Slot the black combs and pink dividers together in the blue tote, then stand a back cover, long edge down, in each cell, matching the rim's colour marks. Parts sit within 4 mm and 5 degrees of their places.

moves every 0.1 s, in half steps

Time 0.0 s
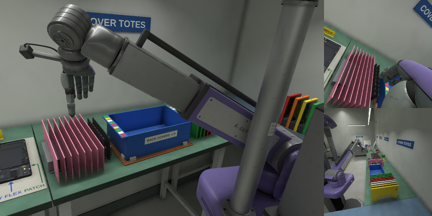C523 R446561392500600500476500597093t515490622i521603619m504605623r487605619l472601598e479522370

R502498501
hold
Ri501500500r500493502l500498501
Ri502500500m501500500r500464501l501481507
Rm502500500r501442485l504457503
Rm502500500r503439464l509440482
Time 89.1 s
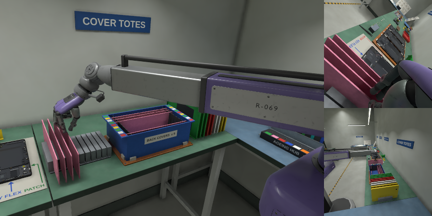C523 R423605434493599510416500446007t515537622i524559622m506558623r491531579l482532571e469552434

R500512503
R500516503
R501516501t500502500i500499500m500498500
R503514500t500505500i500496499m500495500
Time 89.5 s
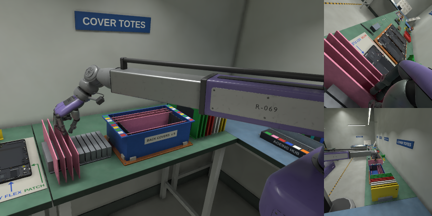C523 R423608434494599510416500446006t515537622i524558622m506558623r491531579l482532571e469555434

R501512499t500505500m500495500
Rt500505500i500496499m500495500
Rt500500499i500496499m500500499
Rt501507497i499499500m500496498r500500498l501500499
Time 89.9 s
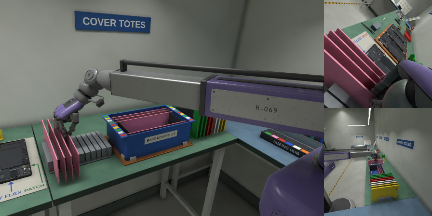C523 R422610434493599510416500446001t515539623i524554621m506554623r491531579l482532570e469556434

Rt502514494i499497499m499493496r500499496l501499496
R503498500t503519492i498495498m499491496l502499496
Rt502517493i499494498r500499496l502499496
Rr500499496l502500496
R503488500r500499496l501499496
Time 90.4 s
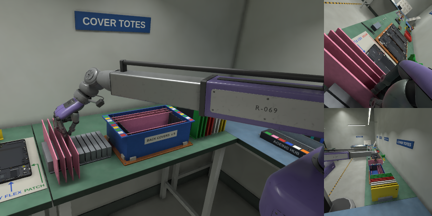C523 R422610434493599510416500446000t515541622i524554621m506554623r491530574l483531565e469557434

R503474500r500499496l501499496
R503448500i498493498r500499496l501499496
R503422500r500499496
R504404499r500499496l500500498
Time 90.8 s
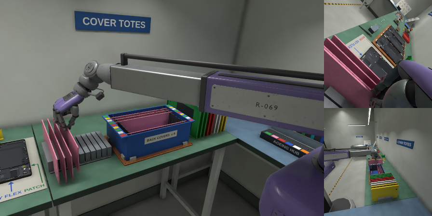C523 R422601434493599510416500446000t515541622i523554621m506554623r492529570l484530560e469549434

R503394500i499494498r500499496l500501498
R511396503500506500500
R525404512500516500500r500500496l500501499
R551428526500530500500
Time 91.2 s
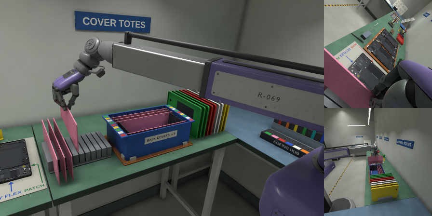C523 R424581435494599511414500450000t515541622i523554621m506554623r492528566l483531557e471532434

R576464541500544500500
R594490551500556500500
R598502552500560500500
R598502555500560500500
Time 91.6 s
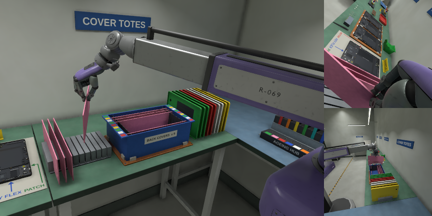C523 R441577445498599512402500482000t515541622i523554621m506554623r492528565l483531557e490528433

R600502554500560500500
R600502554500560500500
R600502554501560499500
R598502555501560499500
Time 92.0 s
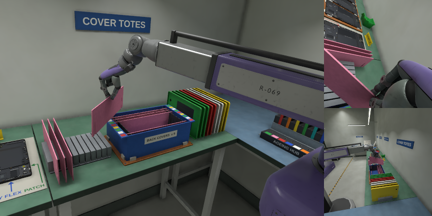C523 R461578455502599511403500524000t515541622i523554621m506554623r492528565l483531557e507529431

R598500555501560499500
R598500555501560499500
R601502555501560499500
R595502552501558499500
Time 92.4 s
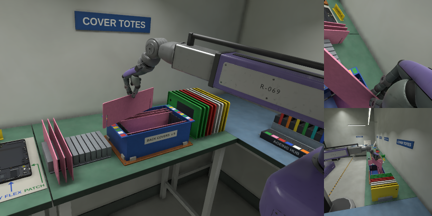C523 R480578467507599509421500561000t515541622i523554621m506554623r492528565l483531557e520530431

R586502548501552499500
R570500541501544499500
R551500529500532497500
R531500517500518497500
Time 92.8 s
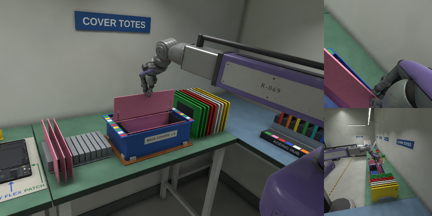C523 R494579475509599507443500582000t515541622i523554621m506554623r492528565l483531557e527530433

R515500507501508499500
hold
hold
hold
